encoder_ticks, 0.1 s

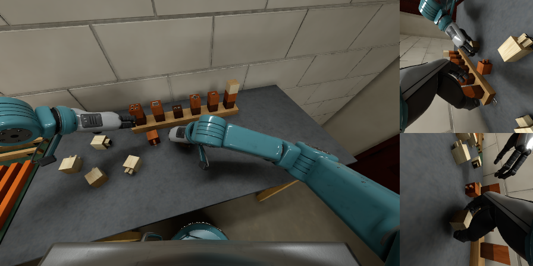R joints 60 15 -70 113 27 -75 1, 462 57 27, 44 -11 -89, 27 96 1, 54, tips 15 12 124, 21 81 125, 4 82 126. L joints 91 86 -88 136 69 -35 -33, 459 265 119, 61 12 -78, -21 98 -1, 59, tips 15 -10 124, 21 -84 125, 4 -84 125. Torso joints 253. Base. Camera 165 0 460, 61 0 -79, 0 -100 0
2733,2214,1246,3334,2352,1193,2054,54,15,12,124,21,81,125,4,82,126,3082,3031,1045,3595,2832,1649,1677,59,15,-10,124,21,-84,125,4,-84,125,253,0,0,2048

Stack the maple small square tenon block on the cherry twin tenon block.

2722,2207,1186,3370,2203,1170,2068,54,15,12,124,21,81,125,4,82,126,3082,3031,1045,3595,2832,1649,1677,59,15,-10,124,21,-84,125,4,-84,125,253,0,0,2048
